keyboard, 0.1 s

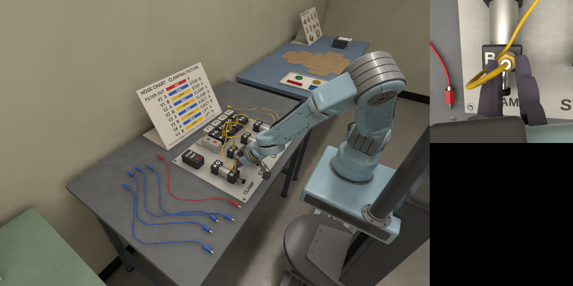R 79 655 640, -51 83 24, 43 0 90, 12. Base. Camera 747, -1 64 76, 100 1 0

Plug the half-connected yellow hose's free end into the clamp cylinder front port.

> f3 x12
